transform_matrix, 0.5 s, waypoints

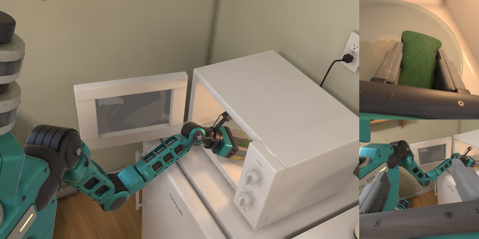R 338 -77 1309, -46 89 -7, 89 46 5, 94. L 442 665 930, 79 45 -41, 49 -87 0, 49. Camera 425 -245 1794, -17 73 -66, 95 29 7
right matrix: -0.074 0.885 -0.460 0.338 0.039 0.463 0.885 -0.077 0.997 0.048 -0.069 1.309; gripper: 0.094
left matrix: 0.362 0.491 0.793 0.442 0.200 -0.871 0.448 0.665 0.911 -0.004 -0.413 0.930; gripper: 0.049

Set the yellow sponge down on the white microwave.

right matrix: -0.074 0.885 -0.459 0.338 0.039 0.463 0.886 -0.077 0.997 0.047 -0.069 1.309
left matrix: 0.371 0.475 0.797 0.443 0.203 -0.880 0.430 0.669 0.906 0.002 -0.423 0.925; gripper: 0.047
